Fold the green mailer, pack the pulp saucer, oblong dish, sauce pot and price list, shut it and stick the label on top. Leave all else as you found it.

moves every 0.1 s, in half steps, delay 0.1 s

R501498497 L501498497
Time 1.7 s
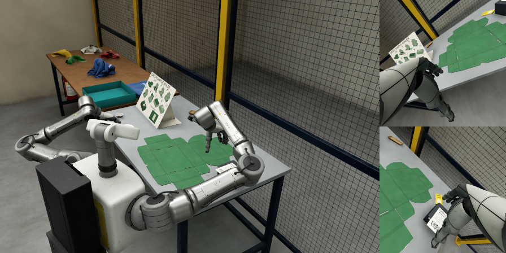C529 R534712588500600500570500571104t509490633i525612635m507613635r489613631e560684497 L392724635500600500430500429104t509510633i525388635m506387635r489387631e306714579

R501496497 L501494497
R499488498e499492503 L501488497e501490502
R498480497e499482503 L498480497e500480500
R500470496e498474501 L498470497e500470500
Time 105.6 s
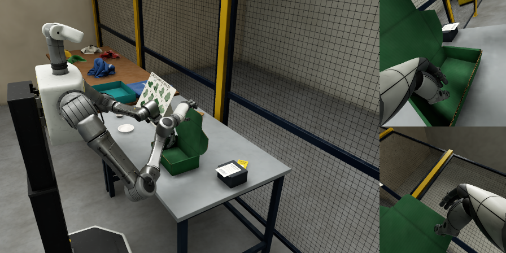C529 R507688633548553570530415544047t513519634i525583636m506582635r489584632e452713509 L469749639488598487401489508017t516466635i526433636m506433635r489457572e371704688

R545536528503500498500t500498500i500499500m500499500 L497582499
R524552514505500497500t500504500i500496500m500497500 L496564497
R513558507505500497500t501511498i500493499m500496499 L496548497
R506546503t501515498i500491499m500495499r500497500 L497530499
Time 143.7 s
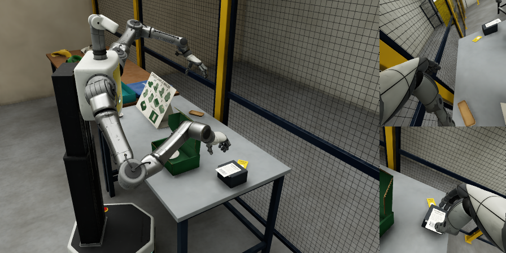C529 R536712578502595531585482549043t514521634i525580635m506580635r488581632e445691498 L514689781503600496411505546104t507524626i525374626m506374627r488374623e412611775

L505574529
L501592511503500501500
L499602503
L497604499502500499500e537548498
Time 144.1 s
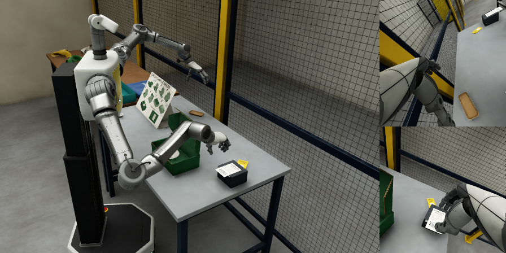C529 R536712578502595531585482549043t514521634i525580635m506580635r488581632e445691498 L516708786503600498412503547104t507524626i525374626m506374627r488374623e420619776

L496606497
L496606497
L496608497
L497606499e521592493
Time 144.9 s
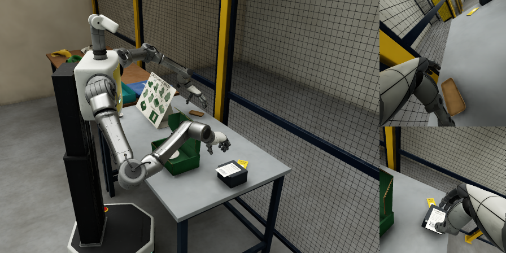C529 R536712579502595531585482549043t514521634i525580635m506580635r488581632e445691498 L515752786503600498412503547104t507524626i525374626m506374627r488374623e430649772

L499496498
hold
L499500498
L503524498500502500500
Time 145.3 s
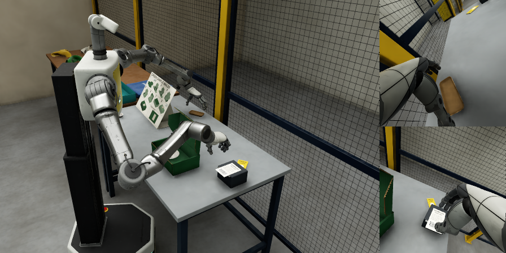C529 R536712578502595531585482549043t514521634i525580635m506580635r488581632e445691498 L515752786503600498412504547104t507524626i525374626m506374627r488374623e430650772

L505548497
L503550498e516558480
L499538498
L496524497
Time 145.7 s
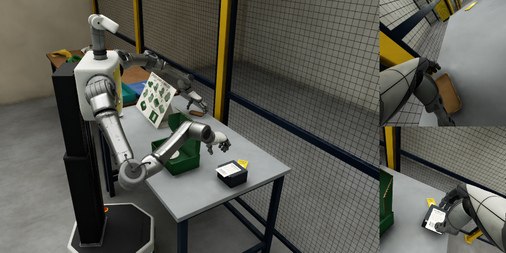C529 R536712578502595531585482549043t514521634i525580635m506580635r488581632e445691498 L516762786503600498412503547104t507524626i525374626m506374627r488374623e433660769

L496512497
L497506499
hold
hold
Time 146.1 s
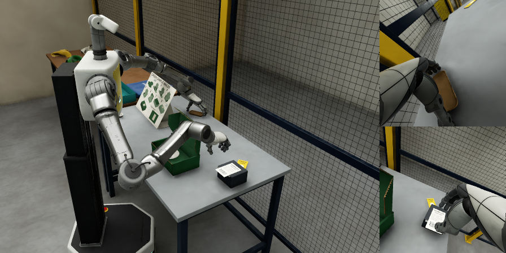C529 R536712578502595531585482549043t514521634i525580635m506580635r488581632e445691498 L516764786503600498412504547104t507524626i525374626m506374627r488374623e433662768

L499496498t500499500i500501501m500501501r500501501
Lt501495501i500505503m500505503r500505503
Lt501492504i500508506m500508506r500508505
Lt501490505i500510506m500510506r500510506
Lt501491505i500511506m500511505r500510505
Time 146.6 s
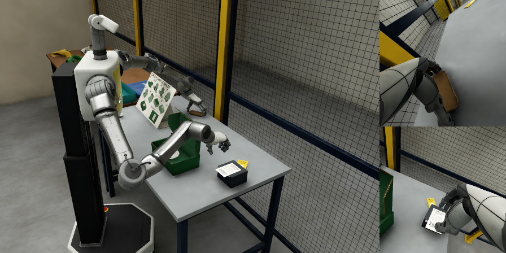C529 R536712578502595531585482549043t514521634i525580635m506580635r488581632e445691498 L516764786503600498412504547104t508518629i525380631m506380631r488380627e433662768

Lt500497502m500511503r500510503
Lt498512494i500501500m500499500r500499500
Lt499509496i500501500m500497499r500502501
Lm500497499r500503501
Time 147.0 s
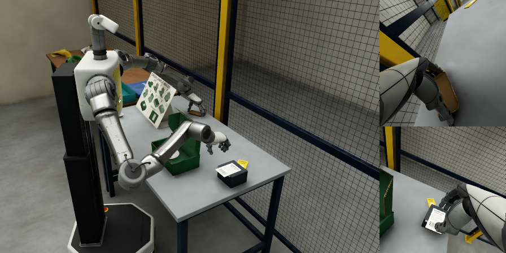C529 R536712578502595531585482549043t514521634i525580635m506580635r488581632e445691498 L516764786503600498412504547104t507521628i525387634m506387635r488386630e433662768

Lt499501499i500501500r500499500
Lt500503498i500500501m500501501r500502500
Lt500499499i500503501m500504501r500503500
Lt501495501m500505501
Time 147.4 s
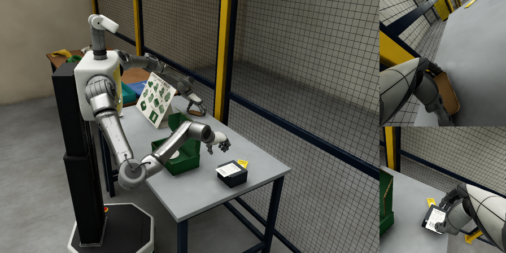C529 R536712578502595531585482549043t514521634i525580635m506580635r488581632e445691498 L516764786503600498412504547104t507526626i525387634m506386634r489388631e433662768

Lt501490504m500505501
Lt501490505i500503500m500504500r500501500
Lt500495503m500501500
L496498497t499502498i500504501r500502501
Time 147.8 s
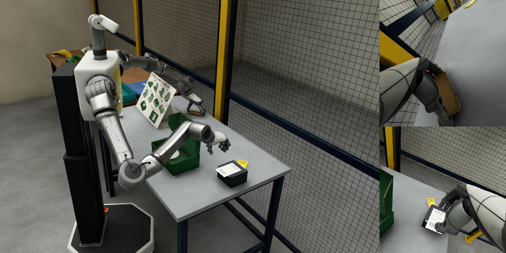C529 R536712578502595531585482549043t514521634i525580635m506580635r488581632e445691498 L516764786503600498412504547104t508518629i525390635m506391635r489391631e433662768

Lt499502498
L498498497t499502498i500502501
Lt500494502i500505500m500504500r500499500
hold
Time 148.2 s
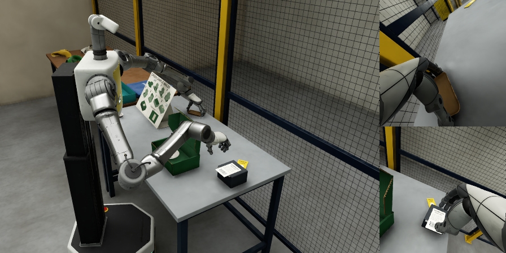C529 R536712578502595531585482549043t514521634i525580635m506580635r488581632e445691498 L516764786503600498412504547104t507521627i525392636m506391635r489392632e433662768

Lt500494502
R498498497 Lt500497501
Lt500497501
R498498497 L498496497t500497501
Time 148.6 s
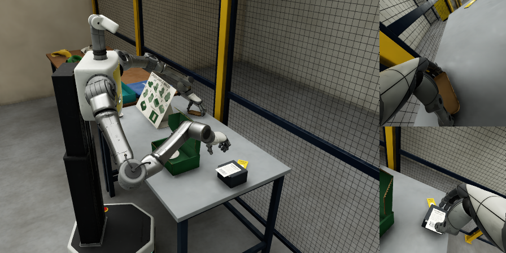C529 R536712578502595531585482549043t514521634i525580635m506580635r488581632e445691498 L516764786503600498412504547104t508519628i525393635m506393635r489391632e433662768

hold
hold
L497484499
L497468499
L499436498
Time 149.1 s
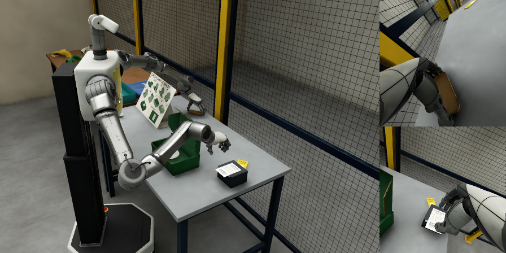C529 R536712578502595531585482549043t514521634i525580635m506580635r488581632e445691497 L516761786503600498412504547104t508518628i525393635m506393635r489391632e432659769

L499404498
L498388497e479414523
L498386497e482414517
L499388498
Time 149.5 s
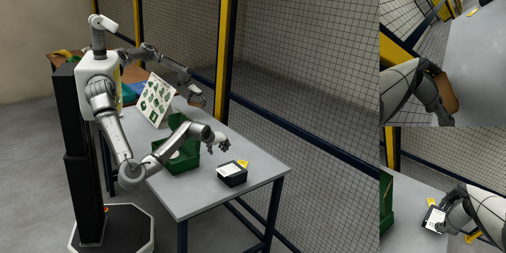C529 R536712578502595531585482549043t514521634i525580635m506580635r488581632e445691497 L516740786503600499412504547104t508518628i525393635m506393635r489391632e426641774

L499388498
L499388498
L498388497
L498388497
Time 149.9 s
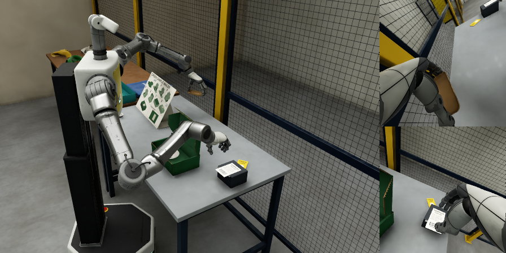C529 R536712578502595531585482549043t514521634i525580635m506580635r488581632e445691497 L516716786503600499412504547104t508518628i525393635m506393635r489391632e419627776

L499388498e483448498
L499388498
L498388497
L499388498
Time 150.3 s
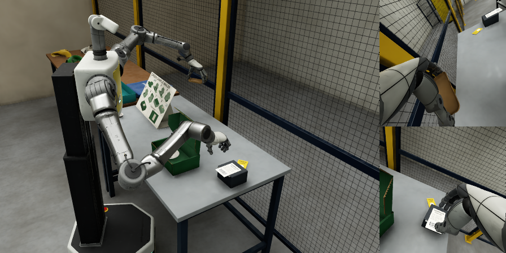C529 R536712578502595531585482549043t514521634i525580635m506580635r488581632e446691497 L516693786503600499412504547104t508518628i525393635m506393635r489391632e414617776

L499396498
L496434497
hold
L499496498
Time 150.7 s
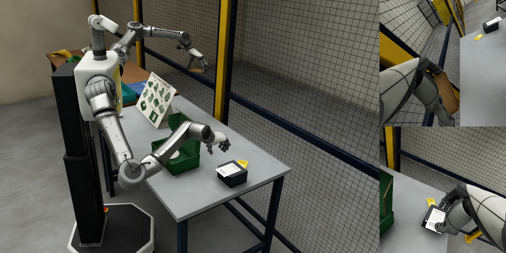C529 R536712578502595531585482549043t514521634i525580635m506580635r488581632e446691497 L516679785503600498412504547104t508518628i525393635m506393635r489391632e411613776

hold
hold
hold
B498498502
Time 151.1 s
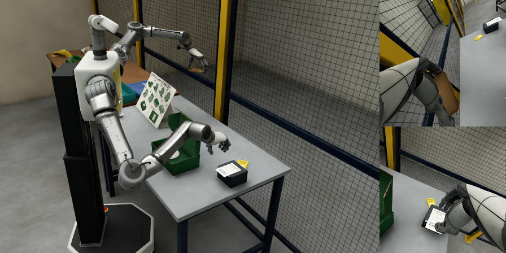C529 R536712578502595531585482549043t514521634i525580635m506580635r488581632e445691497 L516679786503600498412504547104t508518628i525393635m506393635r489391632e412613776

B492491509
B483481519
B474471529
B468463537
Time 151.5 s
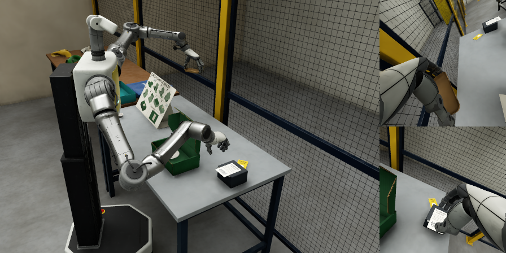C529 R533712579500595531583483554043t514521634i525580635m506580635r488581632e445691493 L502680785503600498410503543104t508518628i525393635m506393635r489391632e397612769

B463457544
B459453548
B458452548
B460452548
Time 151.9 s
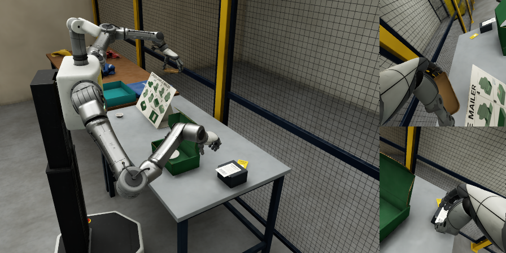C529 R522712578496595531575482564043t514521634i525580635m506580635r488581632e448691482 L464679778503600499405504530104t508518628i525393635m506393635r489391632e363613749

B463456544
B467462538
B473470531
B482480522
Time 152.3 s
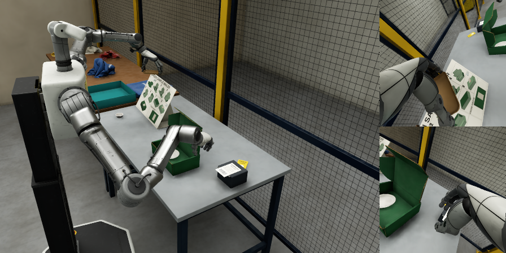C529 R514712576493595530567482572043t514521634i525580635m506580635r488581632e452691473 L433679768504600499402504519104t508518628i525393635m506393635r489391632e337613729

B491490511
hold
hold
hold
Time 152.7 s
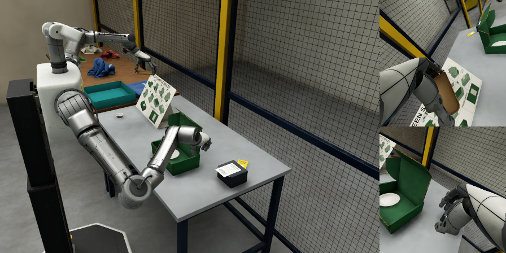C529 R513712577492595530565483574043t514521634i525580635m506580635r488581632e453691472 L429680768503600499402503517104t508518628i525393635m506393635r489391632e333613725

hold
hold
hold
hold
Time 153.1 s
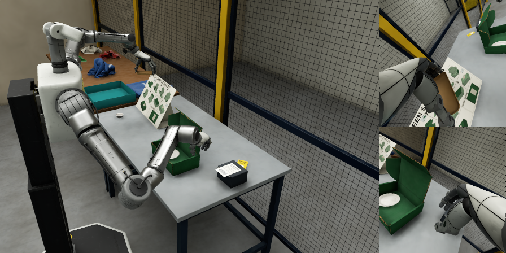C529 R512712577492595530565482574043t514521634i525580635m506580635r488581632e452691472 L428679767504600499402504517104t508518628i525393635m506393635r489391632e332613725

hold
hold
hold
L505522459500496500500
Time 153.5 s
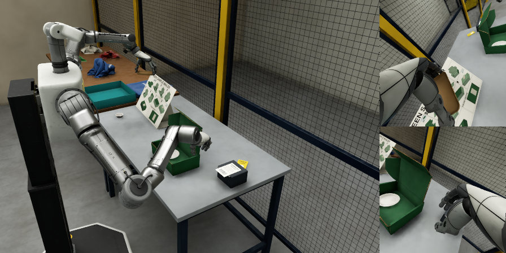C529 R513712577492595530565482574043t514521634i525580635m506580635r488581632e452691472 L429679768503600499402504517104t508518628i525393635m506393635r489391632e332613725

L514550422500494500500
L518562405500492500500
L519562407502492499500
L519562407502492499500
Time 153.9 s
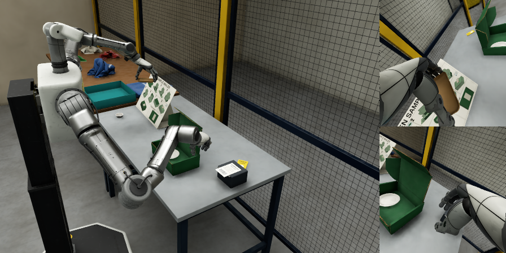C529 R513712577492595530565482574043t514521634i525580635m506580635r488581632e452691472 L432691751503600500401503512104t508518628i525393635m506393635r489391632e329613725

L518562405499494498500
L518564405499494498500
L518562405499492498500
L518562405499492498500
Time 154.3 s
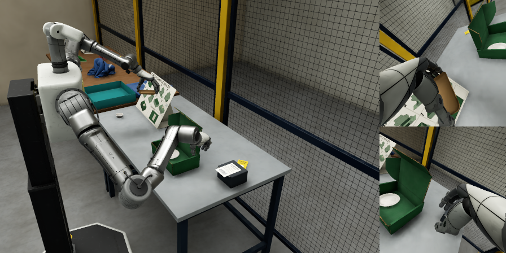C529 R513712577492595530565482574043t514521634i525580635m506580635r488581632e452691472 L436705731503600500400503506104t508518628i525393635m506393635r489391632e330617726

L518564405499494498500
L518564405499494498500
L517564406499492498500
L519562410502492499500e528588505
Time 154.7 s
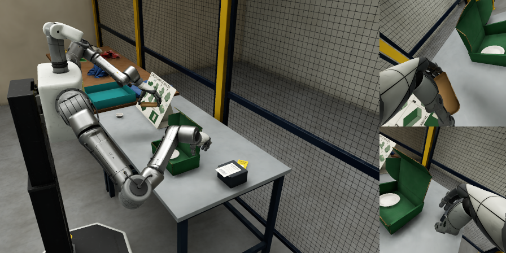C529 R513712577492595530565482574043t514521634i525580635m506580635r488581632e452691472 L440719712503600500400503501104t508518628i525393635m506393635r489391632e335632728

L519562410502492499500e539592501
L519560407499492498500
L519556407499494498500
L517550403500494500500
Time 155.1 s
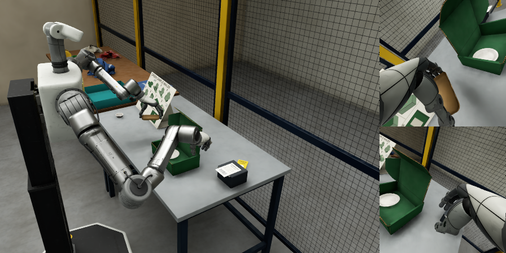C529 R513712577492595530565482574043t514521634i525580635m506580635r488581632e452691472 L445732692503600500400503495104t508518628i525393635m506393635r489391632e342652727

L518538401502492499500
L520522395502494499500e557582475
L522510392500494500500e567574472
L530502394500494500500e577570466
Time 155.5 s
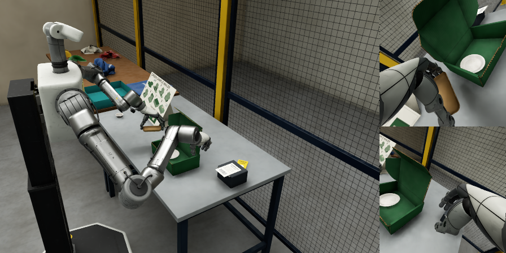C529 R513712577492595530565482574043t514521634i525580635m506580635r488581632e452691472 L449738671503600500401503490104t508518628i525393635m506393635r489391632e353670722

L537500397500494500500e584568458
L549500402500496500500e592562451
L558502406500496500500e597556444
L564502410500496500500e600548438
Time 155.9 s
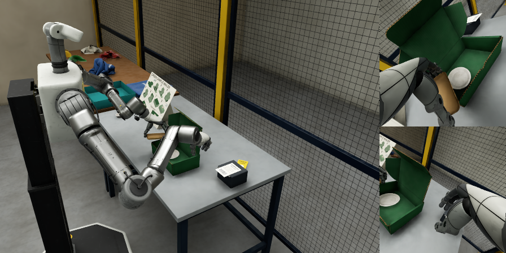C529 R513712577492595530565482574043t514521634i525580635m506580635r488581632e452691472 L459739650503600500401503486104t508518628i525393635m506393635r489391632e372684712

L568502412502496499500e597542432
L568502412502496499500e595536427
L567502410499496498500e590528423
L567502415499496498500e584520421
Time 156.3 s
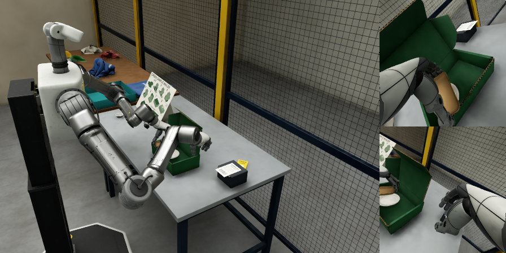C529 R513712577492595530565482574043t514521634i525580635m506580635r488581632e452691472 L474739631503600501402503482104t508518628i525393635m506393635r489391632e392691696

L567504426499496498500e576512426
L568514467
L567528506
L543548520
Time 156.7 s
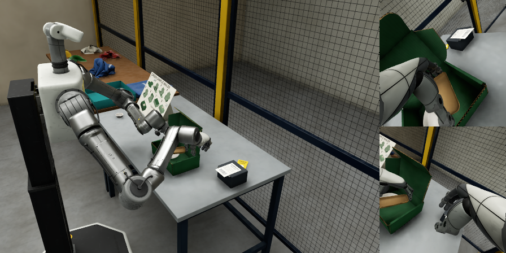C529 R513712576492595530565482574043t514521634i525580635m506580635r488581632e452691472 L489743622503600501402503480104t508518628i525393635m506393635r489391632e404693685

L514566513
L497576506e486528483
L495572503e488524482
L495558503e490520485
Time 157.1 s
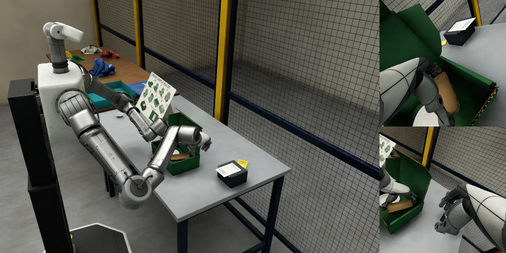C529 R513712577492595530565482574043t514521634i525580635m506580635r488581632e452691472 L491758623503600501402503480104t508518628i525393635m506393635r489391632e402697681

L496538505
L496518505
hold
hold
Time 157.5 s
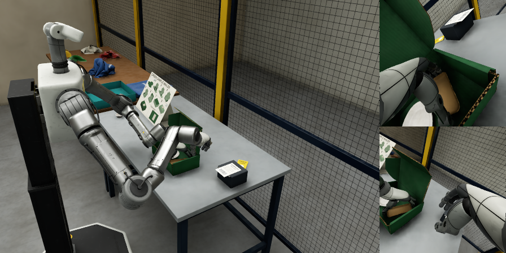C529 R513712577492595530565482574043t514521634i525580635m506580635r488581632e452691472 L491763623503600501402503481104t508518628i525393635m506393635r489391632e401699680

hold
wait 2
L497500504
hold
hold
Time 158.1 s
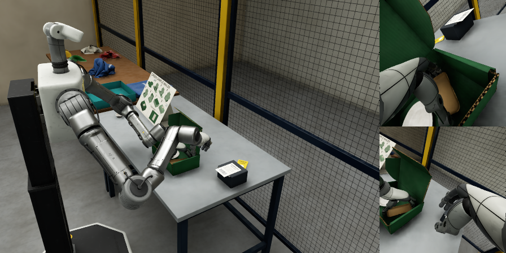C529 R513712577492595530565482574043t514521634i525580635m506580635r488581632e452691472 L491763624503600500402504480104t508518628i525393635m506393635r489391632e401699680

hold
Lt500499500i500502500
Lt500499500i500501500m500501500
L497498502t500501500i500499500m500499500
Lr500499500
L498498501t500501499i500499500m500498500r500498500
Lt500501499i500499500m500498500r500497500
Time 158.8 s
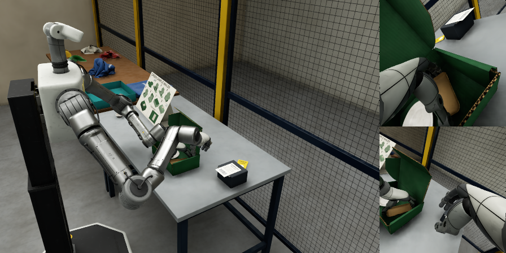C529 R513712577492595530565482574043t514521634i525580635m506580635r488581632e452691472 L491763624503600500402503480104t508521628i525392634m506393635r489390632e400700680

Lt499505498i500499501m500495500r500495499
Lt499505498i500493499m500491498r500491496
Lt500503499i500491497m500490496r500492496
Lt500500499i500491496
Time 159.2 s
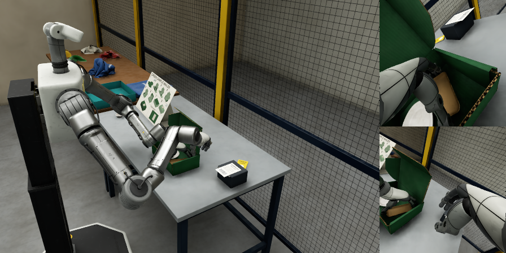C529 R513712577492595530565482574043t514521634i525580635m506580635r488581632e452691472 L491763624504600500402504480104t507524626i525387634m506385634r489383629e400700680

Lt500499500i500495497r500497498
L498496501t500499500
Lt500499501
L498496501t500498501
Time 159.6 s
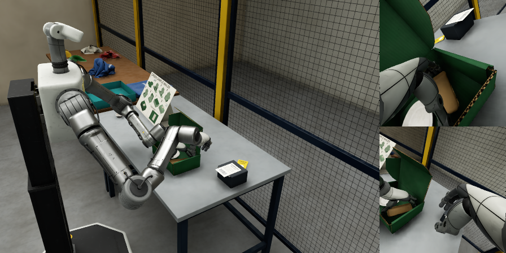C529 R513712577492595530565482574043t514521634i525580635m506580635r488581632e452691472 L491763624504600500402504480104t507522627i525380631m506380631r489380627e400699680

Lt500497501
Lt500497501
Lt500497501
L497484502
L497452502
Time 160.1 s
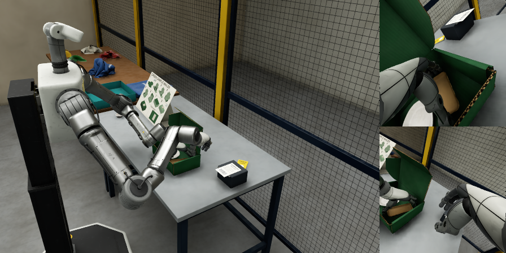C529 R513712577492595530565482574043t514521634i525580635m506580635r488581632e452691472 L491762624504600501402504480104t508518628i525380630m506380631r489379627e401699681

L498428501
L498420501e521466518
L488426495e519468517
L470436482
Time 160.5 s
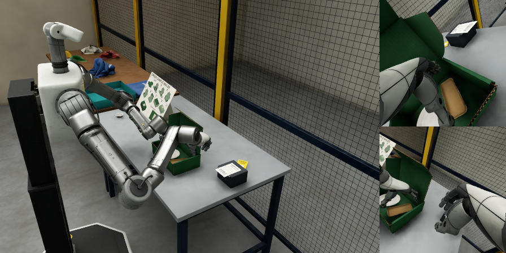C529 R513712577492595530565482574043t514521634i525580635m506580635r488581632e452691472 L490747624504600500402504480104t508517628i525380630m506380631r489379627e403693685

L450452491501498502500t500498502i500503502m500503502r500503502
L433470519501494502500t501494504i500507504m500506504r500506504
L425486551501492502500t501491505i500510505m500509504r500509504
L424494574500492500500t501489503i499511503m500510502r500510503e434492562
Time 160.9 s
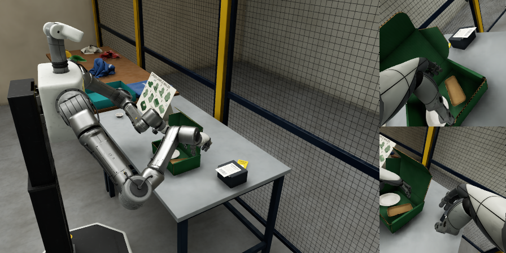C529 R513712576492595530565482574043t514521634i525580635m506580635r488581632e452691472 L478740627504600501403504477104t508513632i525386634m506386635r489385630e396694691

L427496586500490500500t502489502i499511502m500511501r500511501e426484568
L429496590501490502500t501492500i500510500m500511500r500511500e419480565
L427496591501490502500t501497500i500510500m500511500r500511500e414478559
L427496591501490502500t500497500i500502499m500505500r500505500e411472558
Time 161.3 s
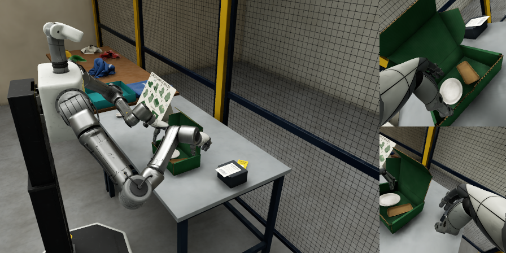C529 R513712577492595530565482574043t514521634i525580635m506580635r488581632e452691472 L463739645504600501405504470084t510501634i525401636m506400635r489399631e379690705

L429498590499490503500t501495500i500503500m500504500r500505500e411466554
L431500591499488503500i500502500e410462548
L431502591500486500500t501495500r500502500e410460540
L434504591500484500500m500501500e412458535
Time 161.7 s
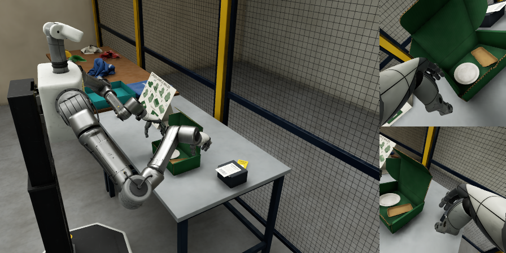C529 R513712577492595530565482574043t514521634i525580635m506580635r488581632e452691472 L449739664503600501407503462076t511496634i525404636m506404635r489404631e359682716

L434506591500482500500t500492501i500504500m500503500e415456529
L436508590501480502500t500499500i500499500m500501500e420454524
L436508590501480502500i500499500m500499500e424450519
L437508592500480500500i500499500e426446516
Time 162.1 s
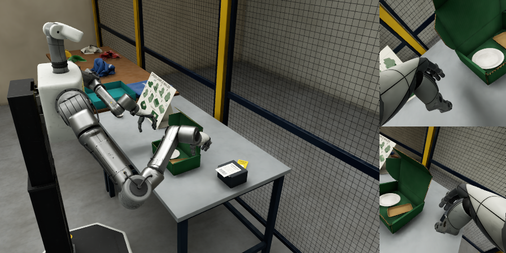C529 R513712577492595530565482574043t514521634i525580635m506580635r488581632e452691472 L435740684502600501414503450072t511493634i525404636m506405635r489404631e340672721

L437510592500480500500m500499500e429446512
L434510591501482502500e436446508
L434508591501482502500e444442506
L436508590502480499500e447442504
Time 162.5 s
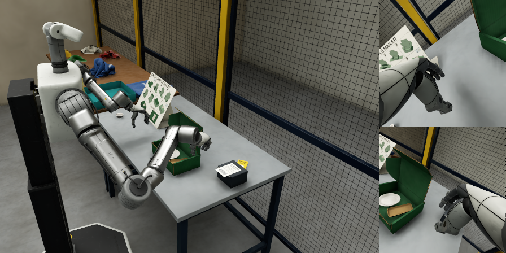C529 R513712577492595530565482574043t514521634i525580635m506580635r488581632e452691472 L422743704502600501421502438073t511494634i525405636m506404635r489404631e326660723

L436508590502480499500
L436508590500480500500
L436508590500480500500
L436508590500482500500
